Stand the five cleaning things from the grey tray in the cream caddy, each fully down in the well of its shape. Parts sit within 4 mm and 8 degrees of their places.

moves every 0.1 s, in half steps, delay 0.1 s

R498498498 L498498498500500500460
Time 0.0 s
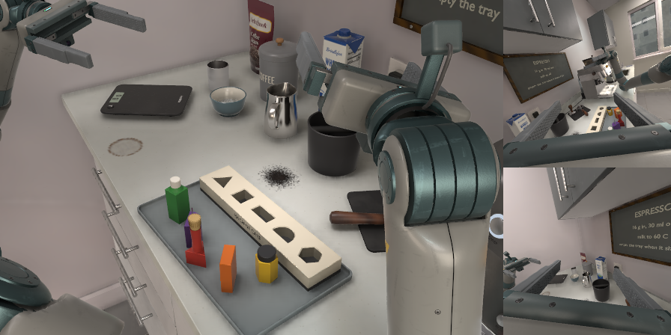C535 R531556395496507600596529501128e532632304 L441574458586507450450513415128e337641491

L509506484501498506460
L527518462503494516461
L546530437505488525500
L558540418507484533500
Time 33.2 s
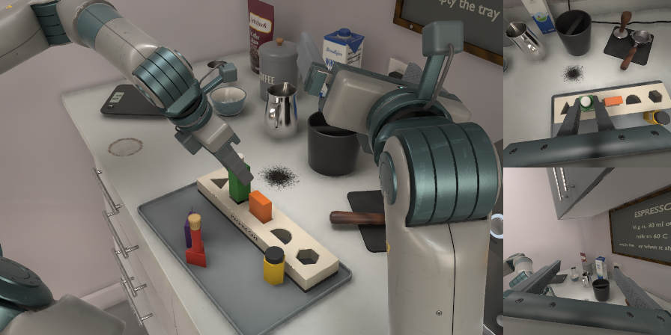C535 R531556395496507600596529501128e532632304 L494632438540587529559500419029e408567479

L496526499
L498526498
L498522500
L498514500
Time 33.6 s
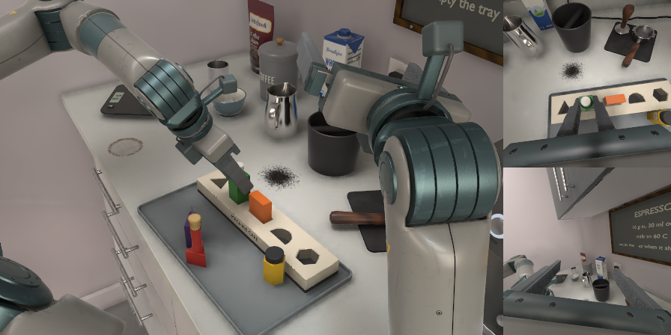C535 R531556395496507600596529501128e532632304 L494637437540587529559500419029e408570479

hold
hold
hold
L496498499500500500517
hold
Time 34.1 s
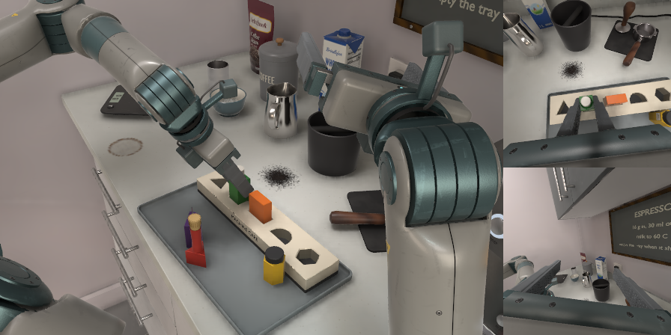C535 R531556395496507600596529501128e532632304 L494638438540587529559500419029e409571480

hold
hold
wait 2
L498466498
L495434495
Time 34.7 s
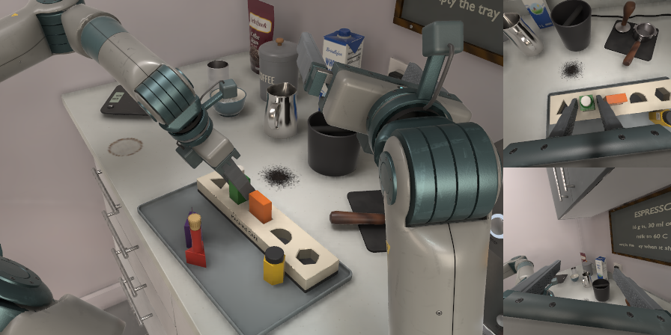C535 R531556395496507600596529501128e532632304 L493638438539587529559500419046e409571480

L487402476500502500500e495436487
L474394452500504500500e499426478
L458412419500506500500
L445440395500506500500
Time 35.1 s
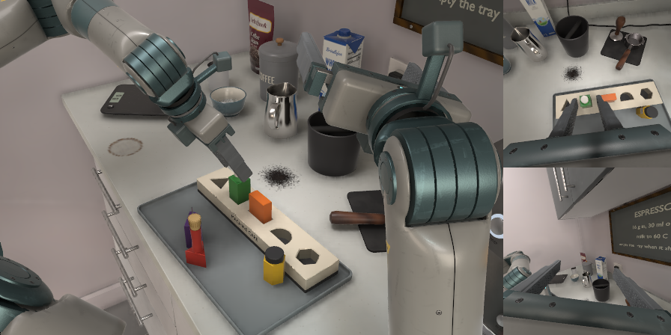C535 R531556395496507600596529501128e532632304 L491623433540587528558500418046e408562478

L437472378500508500500
L435492377500508500500
L441512388500508500500
L449524406500508500500
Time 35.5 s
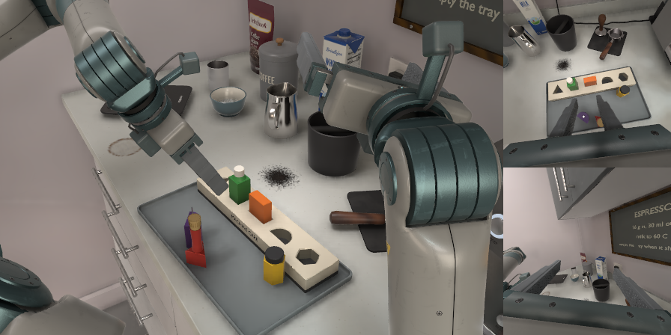C535 R531556395496507600596529501128e532632304 L481618413542587527554500416046e412555471

L467524442
L482514471
hold
hold
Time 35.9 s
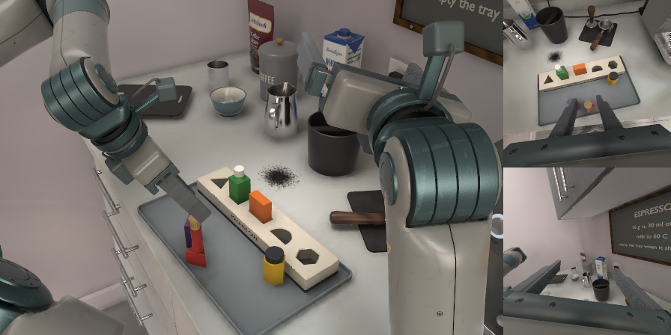C535 R531556395496507600596529501128e532632304 L476622403542587526552500414046e418555465

hold
hold
L498526498500500500488
L498556500e513534501
L498580500e518548500
